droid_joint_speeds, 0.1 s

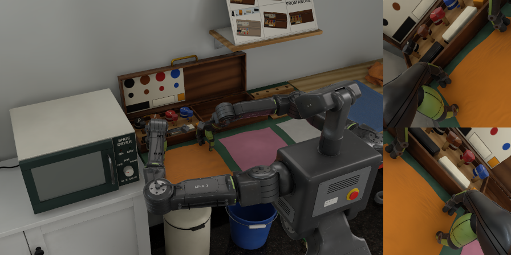R joints 96 -13 -91 69 -116 79 -107, 492 194 17, -6 -2 -100, 98 21 -6, 42, tips 15 18 124, 24 75 125, 6 76 125, -10 40 66, -21 39 59. L joints 74 75 -65 100 81 -69 12, 493 393 17, -7 2 -100, -98 21 7, 44, tips 15 -18 125, 23 -77 125, 6 -76 125, -10 -40 66, -21 -39 59. Torso joints 277. Base. Camera -753 804 1056, 76 -33 -57, -40 -92 0

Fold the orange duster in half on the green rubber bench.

[0.08, 0.06, 0.04, 0.25, -0.01, 0.08, 0.17, 0.49, 0.000, 0.000, 0.000, 0.000, 0.000, 0.000, 0.000, 0.000, 0.000, 0.000, 0.000, 0.000, 0.000, 0.000, 0.000, 0.02, 0.15, 0.06, 0.22, 0.02, -0.01, 0.09, 0.51, 0.000, 0.000, 0.000, 0.009, 0.003, 0.009, 0.000, 0.000, 0.000, 0.000, 0.000, 0.000, 0.000, 0.000, 0.000, 0.000, 0.000, 0.000, 0.00]
